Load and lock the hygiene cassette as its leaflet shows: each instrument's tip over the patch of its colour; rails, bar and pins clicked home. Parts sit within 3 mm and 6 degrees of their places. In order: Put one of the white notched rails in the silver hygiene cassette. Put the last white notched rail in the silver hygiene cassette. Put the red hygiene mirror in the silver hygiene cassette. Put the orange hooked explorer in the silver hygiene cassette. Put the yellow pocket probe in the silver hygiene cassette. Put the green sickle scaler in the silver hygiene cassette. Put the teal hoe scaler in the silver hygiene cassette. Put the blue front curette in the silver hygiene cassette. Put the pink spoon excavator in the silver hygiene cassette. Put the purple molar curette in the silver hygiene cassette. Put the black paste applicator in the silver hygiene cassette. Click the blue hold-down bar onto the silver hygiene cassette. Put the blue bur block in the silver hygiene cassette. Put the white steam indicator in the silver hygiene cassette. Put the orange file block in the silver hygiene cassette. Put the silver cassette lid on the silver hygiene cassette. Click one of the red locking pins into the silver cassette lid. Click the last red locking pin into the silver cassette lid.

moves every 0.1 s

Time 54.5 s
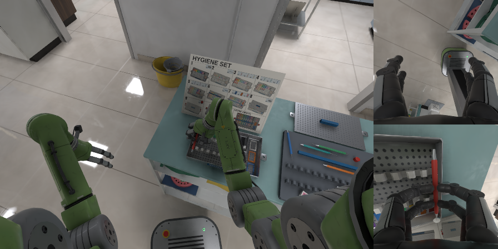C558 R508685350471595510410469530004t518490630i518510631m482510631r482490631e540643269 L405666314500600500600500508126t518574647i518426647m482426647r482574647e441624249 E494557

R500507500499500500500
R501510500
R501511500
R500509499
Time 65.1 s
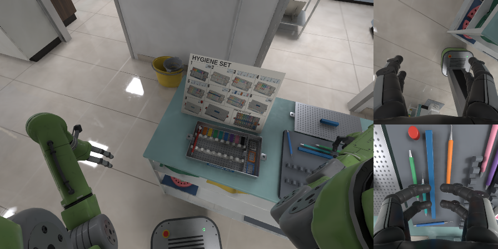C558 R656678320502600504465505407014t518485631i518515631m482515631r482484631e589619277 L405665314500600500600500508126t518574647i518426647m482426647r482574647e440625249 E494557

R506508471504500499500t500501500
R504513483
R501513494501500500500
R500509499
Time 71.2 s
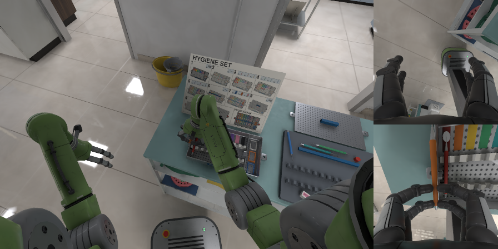C558 R501678344485599506593516467005t518489630i518510631m482510631r482490631e536631269 L405665314500600500600500508126t518574647i518426647m482426647r482574647e441625250 E494557

R488499496
hold
hold
hold
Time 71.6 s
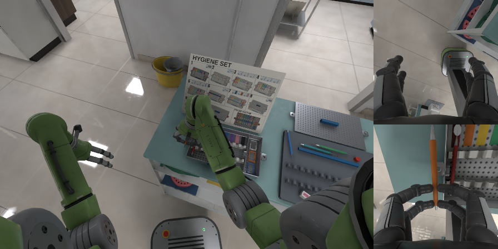C558 R497678343484599505594517469005t518489630i518510631m482510631r482490631e535631270 L405665314500600500600500508126t518574647i518426647m482426647r482574647e441625250 E494557

hold
hold
R502500500
hold
hold
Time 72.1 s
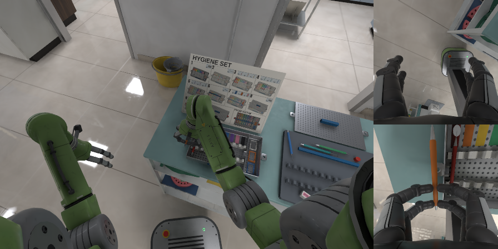C558 R498678343484599505594517469005t518489630i518510631m482510631r482490631e535631270 L405665314500600500600500508126t518574647i518426647m482426647r482574647e441625250 E494557

hold
B498496499
B493485498
B488473496
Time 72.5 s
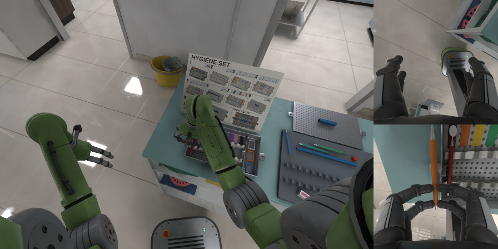C558 R499678343485599505594516469005t518489630i518510631m482510631r482490631e538631269 L406666314501600500600499508126t518574647i518426647m482426647r482574647e443625249 E494557

B485468496
B488474496
B494487498
hold
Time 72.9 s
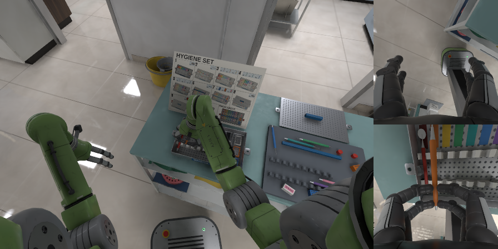C558 R495678344483598506593518469005t518489630i518510631m482510631r482490631e530631272 L403664315499600500600501508126t518574647i518426647m482426647r482574647e435625251 E494557

hold
hold
Rt500503499m500492495
hold
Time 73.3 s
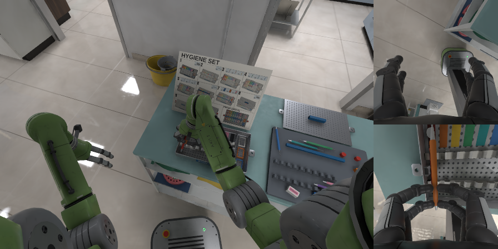C558 R499678343485599505594516469005t518489630i518510631m482510631r482490631e538631269 L406666314501600500600499508126t518574647i518426647m482426647r482574647e443625249 E494557

hold
hold
hold
hold
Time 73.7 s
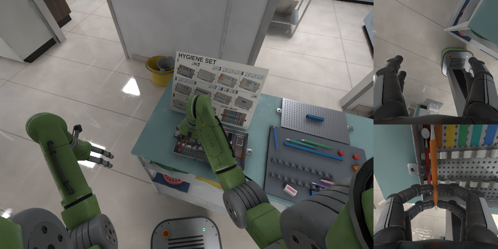C558 R497678344484599505594517469005t518489630i518510631m482510630r482490631e534631270 L404665315500600500600500508126t518574647i518426647m482426647r482574647e439625250 E494557

hold
R498502500
R498505500
R500510499
